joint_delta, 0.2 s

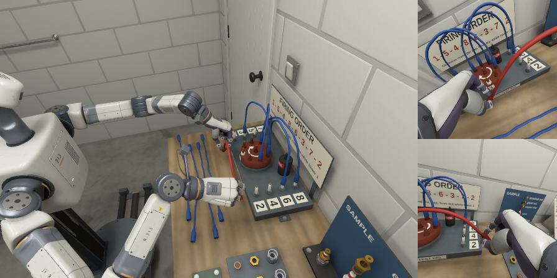R joints 59 52 -42 107 32 -71 77, 674 -282 1006, 51 28 -82, 81 -49 33, 3, tips 15 35 124, 15 60 126, 7 45 62, -10 43 56, -22 42 51. L joints 82 8 -63 66 52 -76 52, 703 -47 963, -2 -25 -97, -100 8 0, 2, tips 14 -34 125, 16 -57 126, 7 -45 62, -10 -43 56, -22 -42 51. Torso joints 583. Base. Camera 552 -660 1580, 11 74 -67, 97 -24 -10

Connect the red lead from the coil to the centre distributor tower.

R496437511442452557545497t502515495i503485494m500500500r500500500l500500500 L488508524509478515583498t503485495i502514495m500500501r500500500l501500500 B500500500
